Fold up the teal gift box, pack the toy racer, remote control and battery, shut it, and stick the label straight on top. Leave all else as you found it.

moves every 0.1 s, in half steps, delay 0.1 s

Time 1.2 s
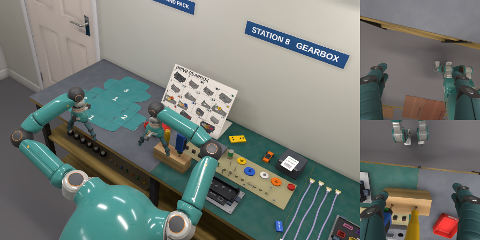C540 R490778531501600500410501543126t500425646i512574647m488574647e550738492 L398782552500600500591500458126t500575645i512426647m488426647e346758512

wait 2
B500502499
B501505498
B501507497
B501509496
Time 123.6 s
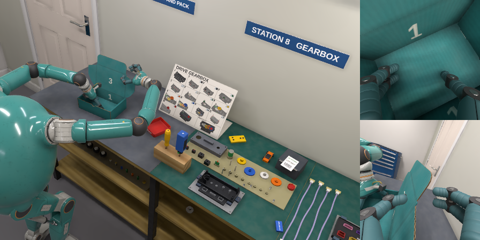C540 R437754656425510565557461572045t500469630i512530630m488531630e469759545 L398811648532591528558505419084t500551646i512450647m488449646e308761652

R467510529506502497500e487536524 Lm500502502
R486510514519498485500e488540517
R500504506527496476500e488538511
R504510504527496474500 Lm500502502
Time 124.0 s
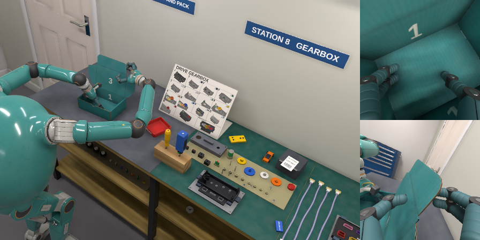C540 R431756661425509566553449567045t500469630i512530630m488531630e465769551 L398811648532591528558505419084t500551646i512450647m488449646e308761652

R504506504529498475500
R504504501530498474500
R503504500530496474500 Lm500502502
R501502499530496474500
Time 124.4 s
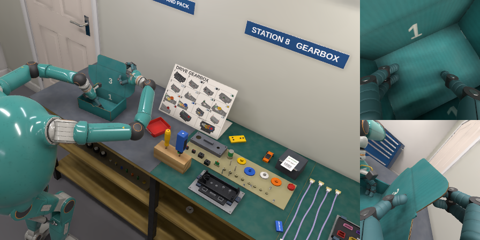C540 R432756661426509566541428556045t500469630i512530630m488531630e465772551 L398811648531591528558505419084t500551646i512450647m488449646e308761652

R503500497530496474500
R501496496529496472500
R501496496527498474500t500499499
R502496493530498474500t500502500i500498500m500498500
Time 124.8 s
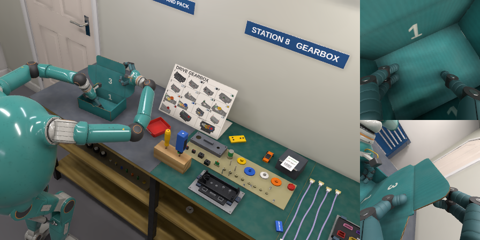C540 R432756659426510566524411540046t500467630i512531630m488531630e464774551 L398811648531591528558505419084t500551646i512450647m488450647e308761652

R502498493532496472500t500505499i500496499m500496499
R503500494532496472500t500508498i500494498m500494498e500506492
R503500492532496472500m500496499
R503500492532496472500t500505497i500496499
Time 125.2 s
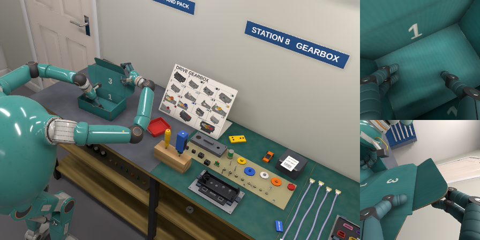C540 R431755657426509566505402519042t500469630i512529630m488526629e464776550 L398811648531591528558505419084t500551646i512450647m488450647e308761652

R502502493532498472500t500502499i500498500m500501501
R503504492533498471500t500499500i500499500m500502501
R503512489533496471500i500501500m500503501 Lm500502501
R502522484533496471500t500498500
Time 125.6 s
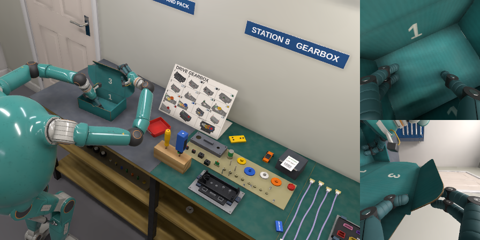C540 R430756654426509566483402494039t500471629i512529631m488527630e463780547 L398811648531591528558505419084t500551646i512450647m488450647e308761652

R500534483524498476500t500497500
R499544484513498488500m500501500
R496554487499500501500t500496501i500498499m500501500e499522473
R495562489484500512500
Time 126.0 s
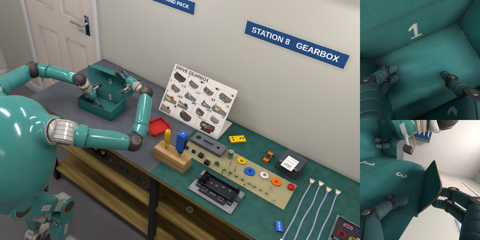C540 R429762650426509567475405484045t500469629i512534632m488529630e463785542 L398811648531591528558505419084t500551646i512450647m488450646e308761652

R496550493484500512500i500496499m500502501
R499532499491500508500m500501500
R517512486i500495498m500498500
R539498463m500496499
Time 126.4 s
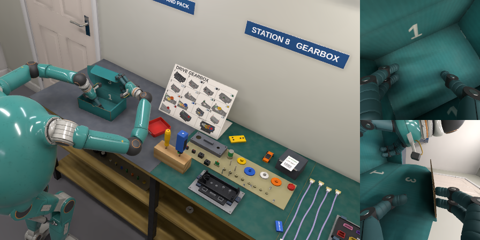C540 R428768648426508567480402491049t500468629i512533631m488535631e463787540 L398811648531591528558505419084t500551646i512450647m488449646e308761652

R550496454503496494500i500495498m500494499
R550502457510492487500i500495499
R539508471520484475500i500499500m500499500
R530516482528478462500i500501501e501488518
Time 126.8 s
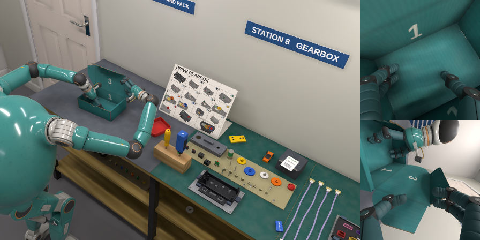C540 R439767638423511563471406481044t500468629i512528630m488529630e464787534 L398811648531591528558505419084t500551646i512450647m488449646e308761652

R526520489535474455500i500502501m500501500e501484530 Lm500503502
R527524491536472454500e501484533
R526524492536472454500
R526522492536472454500
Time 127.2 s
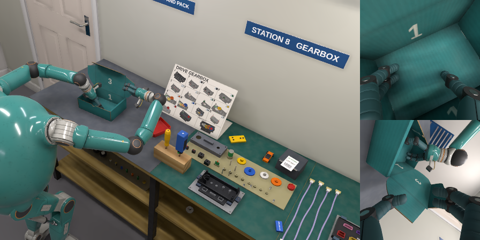C540 R444772635418523552449429451045t500468629i512530631m488530630e464783540 L398811648531591528558505419084t500551646i512450647m488450647e308761652

R524522493538474453500
R524524493538474453500 Lm500503501
R524522502533476457500
R527522513528478462500
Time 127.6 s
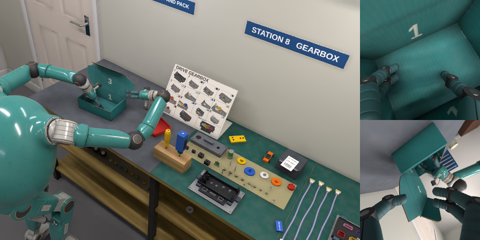C540 R449776633418537545443460428045t500468629i512530631m488530630e464781544 L398811648531591528558505419084t500551646i512450647m488450647e308761652

R523524536516486476500
R519522560507494490500
R493514559
R464506543 Lt500499500
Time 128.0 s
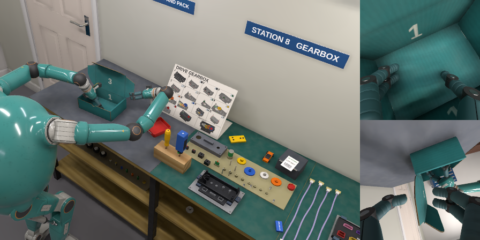C540 R453780641420543542445477420045t500468629i512530631m488530630e462776555 L398811648531591528558505419084t500552646i512450647m488450646e308761652

R456502515e500514489
R463498485
R472496463
R475496454
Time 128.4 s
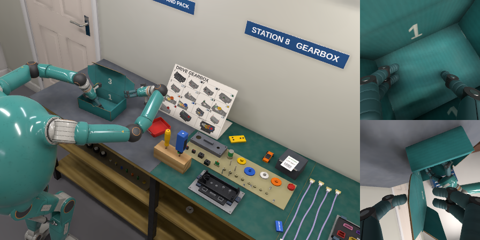C540 R444780642421544542445477420045t500468629i512530631m488530630e461778554 L398811648531591528558505419084t500551645i512450647m488449646e308761652

R474500453500502500500
R471508456500504500500t500501500
R464514460500506500500t500503500
R460516467501506499500t500504499
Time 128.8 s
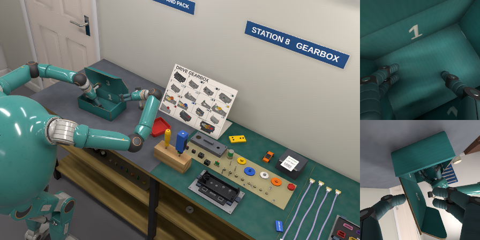C540 R438781632422544544443478421047t500466630i512530631m488530630e464784542 L398811648531591528558505419084t500551645i512450647m488449646e308761652

R455512479504510496500
R449506493507514493500t500504499
R450496515507514493500t500504499e502502482 Lt500499501
R460484533501516496500
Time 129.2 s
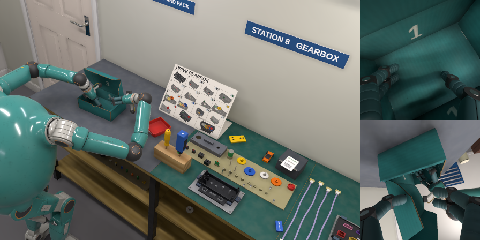C540 R427782628428545553435483426045t500468629i512530631m488530630e464788531 L398811648531591528558505419084t500551645i512450647m488449646e308761652

R469480549494518500500
R476478559487522501500 Lm500504502
R482480570479524504500
R487482576472526505500t500500501
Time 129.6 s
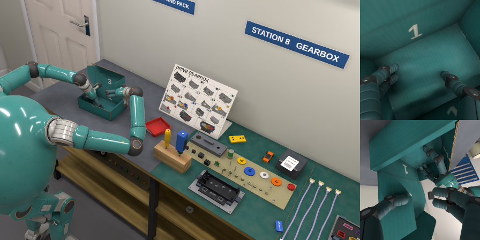C540 R421778639437549560425479437042t500471629i512530631m488530630e465784536 L398811648531591528558505419084t500551646i512450647m488449646e308761652

R493490573465526506500t500499501
R499500565462524506500t500498501
R502508559459522506500
R506514558457520508500
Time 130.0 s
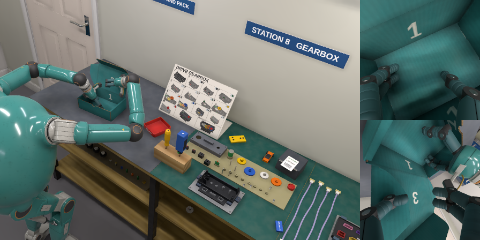C540 R421776653445561557416462460043t500470629i512530631m488530630e463775552 L398811648531591528558505419084t500551646i512450647m488449647e308761652

R509524558455514510500t500498500
R510536560454508513500
R509540547467504509500t500498501 Lt500500501
R507534530t500498501 Lt500500501m500505501
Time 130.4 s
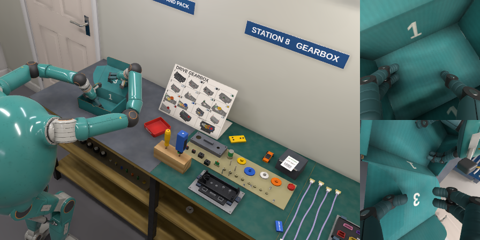C540 R423780664445573541417447483044t500469629i512530631m488530630e456767570 L398811648531591528558505419084t500551646i512450647m488449647e308761652

R504512493510492502500 Lt500500501
R501486458532482502500 Lt500500499
R503470434545478501500 Lt500499500
R506468425547476499500 Lt500499500
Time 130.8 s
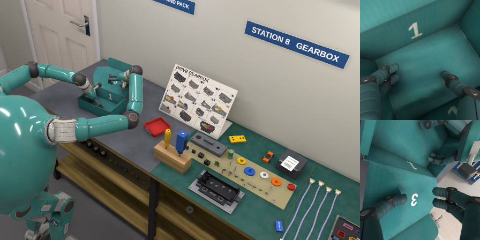C540 R422778658441566547419451467045t500468630i512530631m488530630e459772563 L398811648531591528558505419085t500552645i512450647m488450646e308761652

R516476421547470499500e536536407 Lt500499500m500504501
R528488417545464501500
R544492416535464502500
R551492417524468505500t500501500 Lm500504502
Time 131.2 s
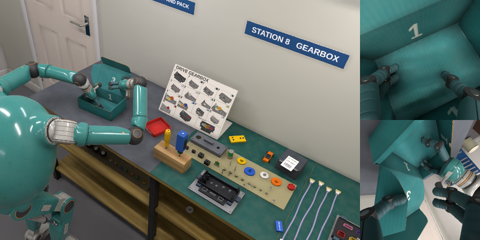C540 R427773640430551550430466437046t500467630i512530631m488530630e465779545 L398811648531591528558505419085t500552645i512450647m488450646e308761652

R538492444513478504500 Lt500499501
R519498476 Lm500504502
Lt500499501
hold
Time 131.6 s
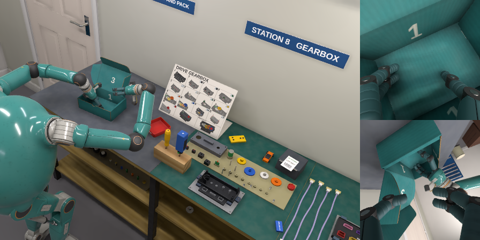C540 R431772632425547546437469429045t500468630i512530631m488530630e465780541 L398811648531591528558505419084t500551645i512450647m488450646e308761652

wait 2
R503504503
hold
R504504504
hold
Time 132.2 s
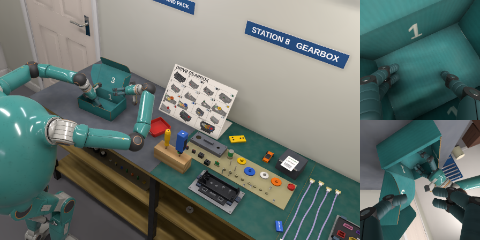C540 R432772632425547546437469429045t500468630i512530631m488530630e465780541 L398811648531591528558505419084t500551645i512450647m488450647e308761652

hold
Rt500499500i500501500m500501500 L497492503t500497500i500502500m500505501
Rt500495505i500510510m500509510 L497454503t500490496i500510495m500511496
Rt500488513i500518516m500518516 L496416504499502499500t500488492i500512492m500511492
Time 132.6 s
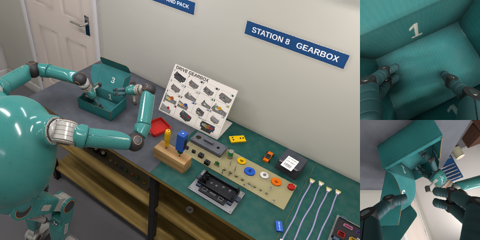C540 R432773633424547546437469429046t500468630i512531631m488531631e465780541 L397809649530591527558505419080t500550646i512451646m488453647e308761652

R497500497497502500500t500478514i500517512m500517512 L486404505497506494500t500491492i500514486m500512485
R487506493483512494500m500510506 L466404516495516489500t500493491i500510488m500509487
R479512490469522485500i500507502m500508502 L446412530490526481500i500504493m500503493
R470512492464528482500 L428422552486536474500t500498497i500502497m500502497
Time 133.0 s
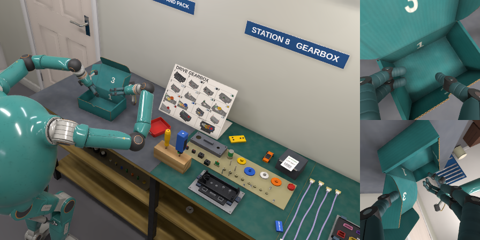C540 R430774632431556546430464438088t500445646i512550646m488551646e467777539 L391787652540590520549497413050t500536634i512469632m488468632e296751656

R465518498459532481500m500503501 L418436573485544470500
R462524506461538479500 L421466590486548466500t500499497
R460528513461542479500 L430492601488548462500t500496496
R459532518464542480500 L451516602491544459500t500495500i500505499m500505499e456578486
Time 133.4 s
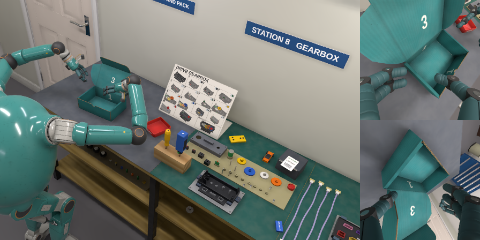C540 R422779633453577543412463471092t500445645i512554647m488554647e468768543 L375778670563577493515479403047t500534631i512469631m488469631e270756655

R456536520466542480500 L471530600492542457500t500501501i500501500m500501500e510592490
R456538520471542478500 L490540590494538459500t500499500i500502500m500502500e547580494
R459538518475540480500 L509534569495532463500t500499498i500498501m500498501e569552497
R459540512479540478500 L522528551498526466500t500499498i500498500m500498500
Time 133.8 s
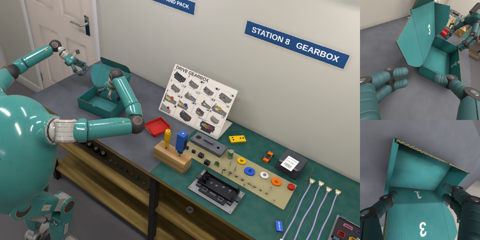C540 R414787637479591535403475507092t500445645i512554647m488554647e463763558 L373784688578554469481474405043t500532631i512471631m488471631e278772654

R459544509482540478500 L526522536499522473500
R455550505483544477500 L517512520500512486500
R458558499485542479500
R469562497490528484500
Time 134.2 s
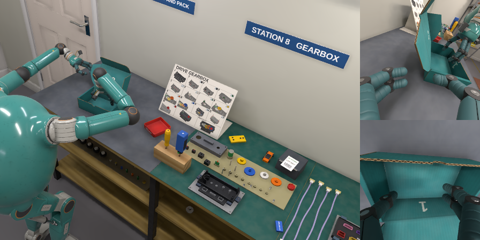C540 R407797638501596527407491535092t500445645i512554647m488554647e457763569 L376786692581544460468476408045t500532630i512469630m488470631e289772654

R485562495495514491500
R497552497
R500540500
R500530500
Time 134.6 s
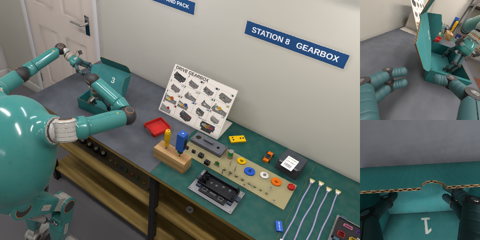C540 R404809637509597523410498544092t500445645i512554647m488554647e452769574 L376786692581544461469476408045t500532630i512469630m488469631e289772654

R499522499
hold
Ri500501501
Rt500500501
Ri500502501 L501502501
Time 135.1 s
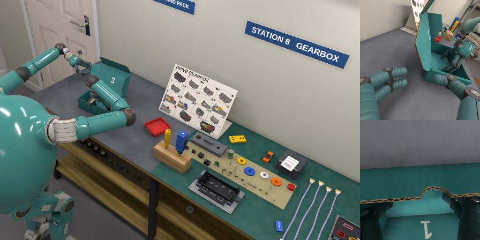C540 R404810637509597524410497544092t500445645i512553646m488554647e452770574 L376786692581544461469476408045t500532630i512469630m488469631e289772654

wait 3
Ri500503501 L501500504
hold
L501502501
hold
